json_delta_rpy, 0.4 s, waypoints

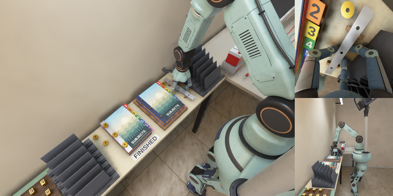R 414 -80 19, 1 0 -100, 1 -100 0, 36, tips 0 -26 147, 22 13 147, -23 13 147. Base. Camera 59 434 803, 45 -35 -82, -68 -73 -6

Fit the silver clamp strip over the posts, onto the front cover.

{"arm": {"grip": 0.20, "thumb": {"thumb_x": 0.0, "thumb_y": 1.2, "thumb_z": -0.2}, "index": {"index_x": -1.6, "index_y": -1.3, "index_z": 0.1}, "middle": {"middle_x": 7.6, "middle_y": -4.7, "middle_z": -0.6}}, "base": {"forward": 0.1, "left": 0.0, "turn_left": 0.0}}
